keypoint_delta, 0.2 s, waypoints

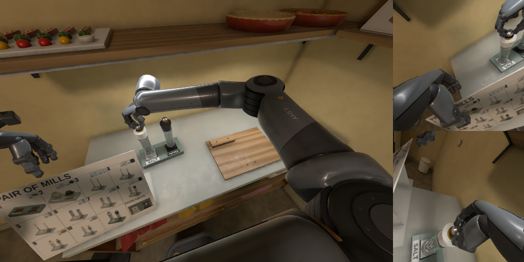R -267 422 424, 0 100 1, -96 0 29, 17, tips 16 30 123, 25 65 124, 6 63 123, -13 41 58. L -448 347 190, 18 94 -30, 50 -35 -79, 59, tips 17 -9 124, 27 -85 125, 6 -85 125, -16 -85 121. Base. Head -16 47. Camera 683, 0 73 68, 100 0 0

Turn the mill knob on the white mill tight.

R499499499481501497518500504t502509498i499494498m500498499r500501499 L499500500503498497498501504t500500500i500500500m500500500r500500500 B500500500
